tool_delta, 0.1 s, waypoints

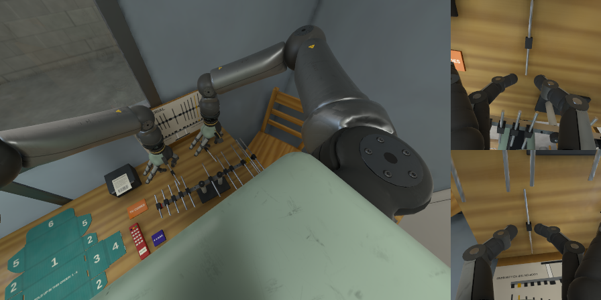R -65 612 432, -3 100 -3, -83 -4 -56, 23, tips 0 -21 145, 23 101 131, 0 20 147, -23 103 129. L -263 631 310, -3 100 -4, 80 5 60, 23, tips 0 21 145, 23 -98 133, 0 -20 147, -23 -103 129. Base. Camera 760, 0 84 54, 100 0 0

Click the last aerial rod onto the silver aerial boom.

R436503550500499498501t500499500i500502498m500501500r500500500 L527500552500500497501t500500499i500497497m500499500r500500500 B500500501
